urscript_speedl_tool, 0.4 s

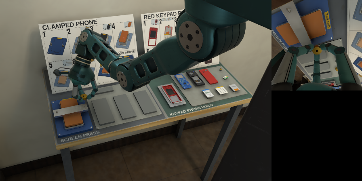R -164 761 793, 1 100 1, 47 -1 88, 22, tips 0 -19 153, 17 10 152, -17 10 153. Base. Camera 818, 4 67 74, 100 -7 0

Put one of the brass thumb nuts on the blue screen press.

speedl(in_tool([0.089, -0.160, -0.014, -0.01, 0.00, -0.57]), a=5)
rq_move(243)
set_thumb([0.000, 0.005, 0.000])
set_index([-0.003, -0.003, -0.003])
set_middle([0.006, -0.003, -0.004])
set_base([0.000, 0.000, 0.000])
